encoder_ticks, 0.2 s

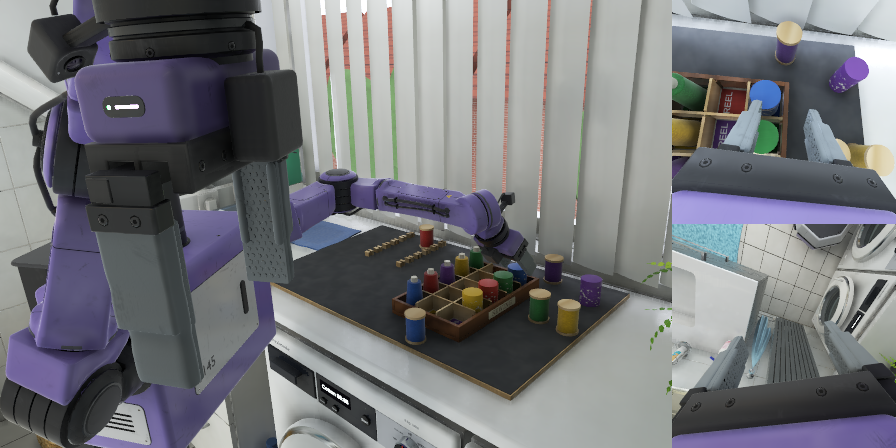R joints 162 -9 -52 59 86 -154 24, 402 -410 494, 0 0 -100, 0 100 0, 94. L joints 101 81 78 103 -101 -95 -72, 545 545 107, 39 54 -75, 81 -59 -1, 53. Torso joints 741. Base. Camera 546 -631 622, -32 89 -33, 95 31 -7
3892,1951,1451,2718,3032,297,2325,94,3197,2971,2931,3216,901,970,1230,53,741,0,0,2048

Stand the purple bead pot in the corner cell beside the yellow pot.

3892,1952,1451,2718,3032,296,2325,94,3193,2856,2940,2993,980,1118,950,53,741,0,0,2048
